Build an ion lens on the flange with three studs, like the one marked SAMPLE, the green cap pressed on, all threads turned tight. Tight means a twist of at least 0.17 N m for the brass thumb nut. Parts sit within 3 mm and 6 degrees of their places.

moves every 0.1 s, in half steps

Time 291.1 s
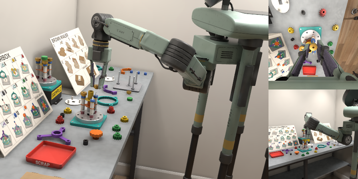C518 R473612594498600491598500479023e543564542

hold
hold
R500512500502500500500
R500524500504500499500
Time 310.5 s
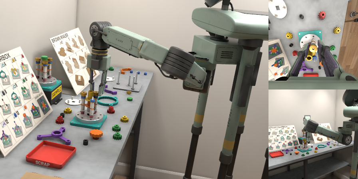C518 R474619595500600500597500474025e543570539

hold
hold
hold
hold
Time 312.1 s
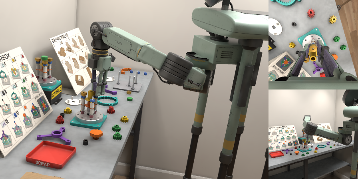C518 R474619595500600500574500433024e542575538

R502500501500534500500
R500500500500530500500
R500500500500520500500
hold
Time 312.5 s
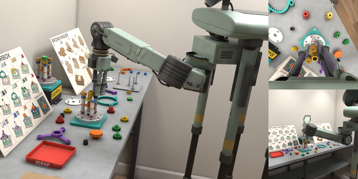C518 R474619595500600500562500422024e541577537

hold
R500500500500502500510
R500500500500502500504
hold
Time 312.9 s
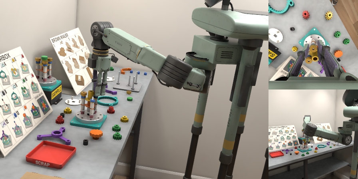C518 R474619595500600500561500421028e541577537

hold
R500500500
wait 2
R498500500500484500500
R498500500500470500500
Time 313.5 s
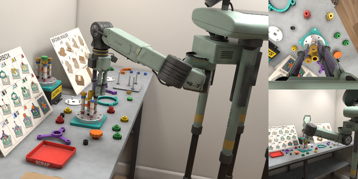C518 R474619595500600499567500426028e541577537

R499500502500466500500
R499500502500466500500
R498500500500466500500e507480504
R500500500500466500500
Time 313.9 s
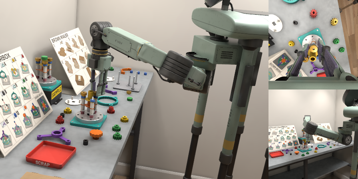C518 R474619595500600499582500443028e542573538

R500498500500466500500
R498500500500466500500
R498500500500466500500
R498500500500468500500
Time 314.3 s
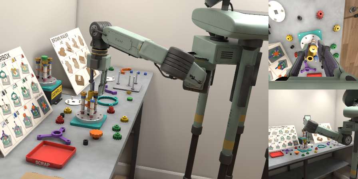C518 R474619595500600499595499469028e543570539

R498500500500480500500
R500500500
hold
R500500500500500500485
R500500500
hold
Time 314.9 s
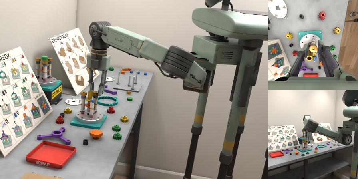C518 R473619595501600499597499474028e543569540

hold
hold
hold
hold
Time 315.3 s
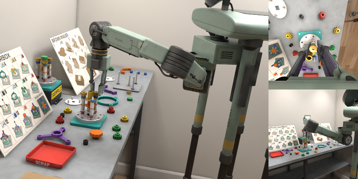C518 R474619595501600499597499474024e543569539

hold
R498500500500502502500
R500500500500516502500
R500500500500530500500
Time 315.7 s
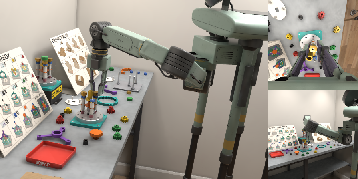C518 R474619595500600499595500468024e543570539

R500500500502538500500
R500500500502540500500
R500500500500538500500
R500500500498534500500
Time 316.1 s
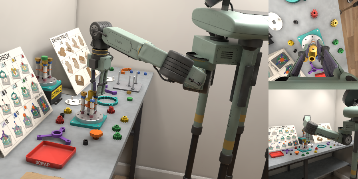C518 R474619595501600500583499444024e542573538

R500500500500520500500
hold
hold
R500500502500516500500
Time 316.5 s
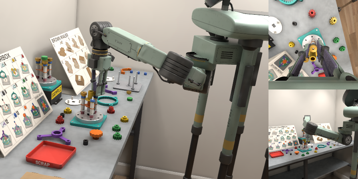C518 R474619595501600500579499438023e542574538

R500500502500530500500
R500500500500534500500
R500500500500530500500
R500500500500520502500
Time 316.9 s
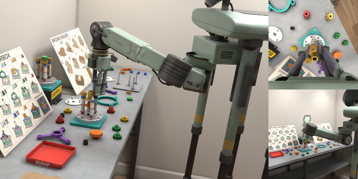C518 R474619595501600499565499424024e541576538

hold
R498500500500504500500
hold
hold
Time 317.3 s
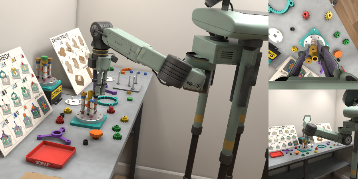C518 R474619595500600499562499421024e541576537

R498500500500500500510
R498500500500500500504
R500500500
hold
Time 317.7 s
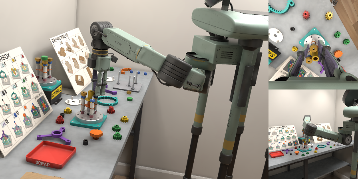C518 R474619595500600500562499421028e541576538

hold
hold
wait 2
R500500500500486500500
R498500500500472500500
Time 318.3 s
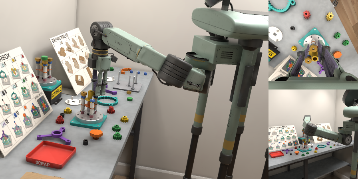C518 R474619595500600500565499424028e541576538

R498500500500466500500
R499500502500466502500
R499500502500466502500
R500500500500466500500
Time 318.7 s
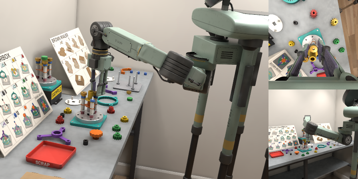C518 R474619595500600500584500445028e542574538

R498500500500466500500
R498500500500466500500
R498500500500466500500
R498500500500468500500
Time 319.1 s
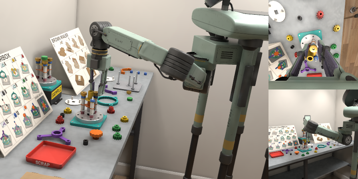C518 R474619595500600499595500469028e543571539

R500500500500480500500
hold
R500500500
R500500500500500500485
hold
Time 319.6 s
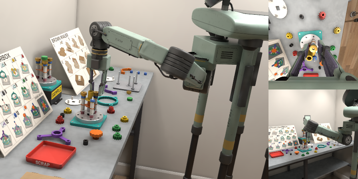C518 R474619595500600500597500474028e543570539

R500500500
hold
hold
hold
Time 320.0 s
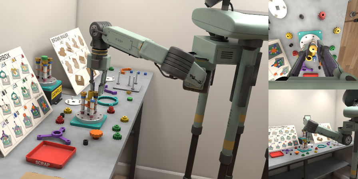C518 R474619595500600499597499475023e543570539

R498500500500504500500
R500500500500516500500
R500500500500530500500
R500500500500538500500
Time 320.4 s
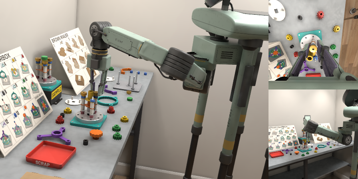C518 R474619595500600499594499465024e543571539

R500500500500540500500
R500500500500538502500
R500500500502534500500
R500500500502522500500
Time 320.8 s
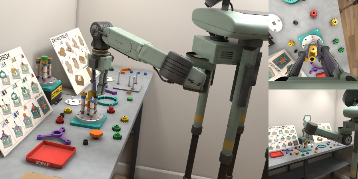C518 R474619595500600500581500441024e542574538

R500500500500508500500
hold
hold
R500500500500514500500
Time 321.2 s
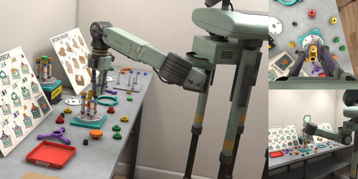C518 R474619595500600500579500438023e542575538

R500500500500530500500
R500500500500534500500
R500500500500530500500
R500500500500518500500
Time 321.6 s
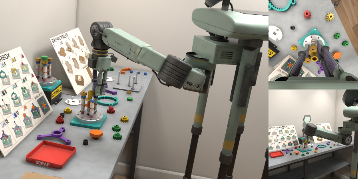C518 R474619595500600500565500424024e541577537

R500500500500508500500
hold
hold
R500500502500502500510
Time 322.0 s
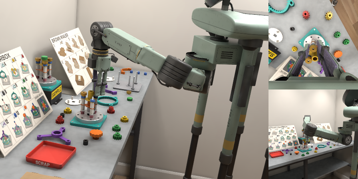C518 R474619595500600500562500422024e541577537

R500500502500502500504
hold
hold
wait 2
R500480500
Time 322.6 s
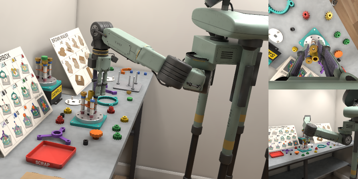C518 R474619595500600500561500421028e541577537

R500458500500498500500
R500440502500492500500e503462512
R502440510500484500507
R512452536500476500500
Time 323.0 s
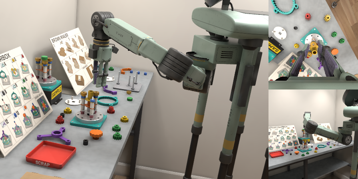C518 R475608596500600500566500425028e541570540

R525474566500472500500
R535494588500470500500
R539508598500470500500
R540518602500472500500e460494530
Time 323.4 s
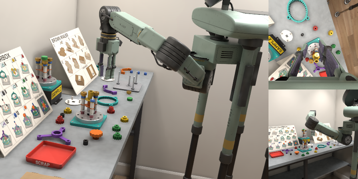C518 R481606613500600499581500441035e538563545

R540524602502472500500e450504532
R537528600502472500500e440514534
R540530602502470500500e432522542
R539532598502470500500e435518548
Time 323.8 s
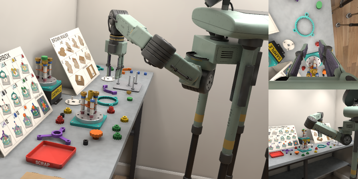C518 R490611635500600499591500460035e525565553

R539534598502470500500e435516556
R537536598500470500500e435514564
R537540598500470500500e433520573
R537542596502470500500e437520576
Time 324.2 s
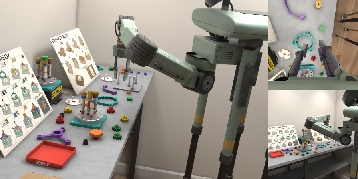C518 R498619656500600499598500481035e511568568

R537542596502472501500e447512580
R536546594502470501500e448524586
R536552592502470500500e453526589
R531558579502470500500e467516577
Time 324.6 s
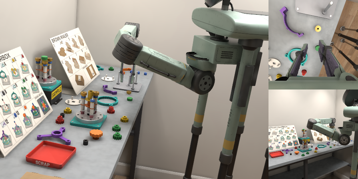C518 R506629676500600499600500503035e500572587

R525558564502472501500
R515548540502478501500
R506536519502486500500
R501520506
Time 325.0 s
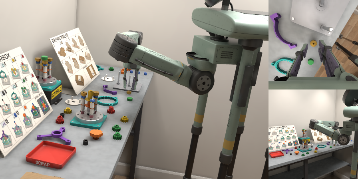C518 R510640686500600500598500519035e496574597

R500506500500498500500
hold
hold
R500512500
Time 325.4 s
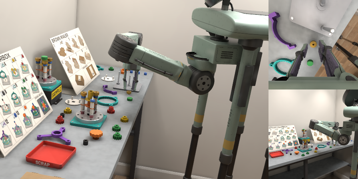C518 R510641686500600500598500520035e496574597

R500524500
R500526500
R500518498500500500482
R500510500
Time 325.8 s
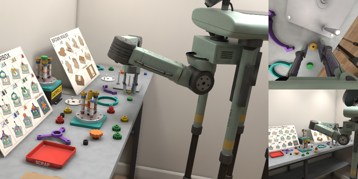C518 R510645686500600500598500520035e495576597

R500506500
hold
hold
hold
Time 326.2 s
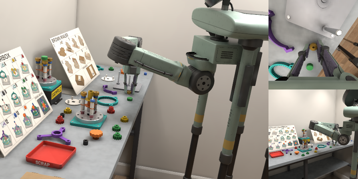C518 R510646686500600500598500520023e495576597

hold
hold
R500480500
R500454498
R496430491500498500500
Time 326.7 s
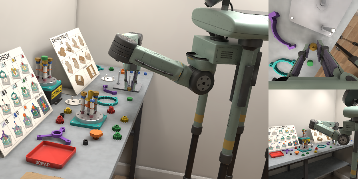C518 R510641686500600500598500520023e496574597

R493420477500496500500e508494472
R480424449500494500500e508514447
R469436421500494498500e521510421
R463450404500492498500e534504408
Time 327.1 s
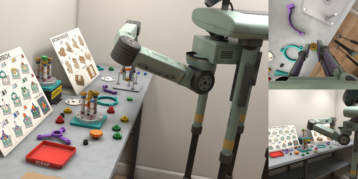C518 R505624673500600501597500524023e499574586

R462458398498492500500e547490403
R462468396498494500500e554490405
R461472394498494500500
R461478394498494499500
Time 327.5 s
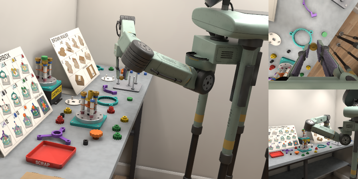C518 R497617651500600501596500529023e510573566

R459478393498492499500
R461482394498492500500e560508431
R459484393498492500500e567498435
R459486393500494500500e577480443
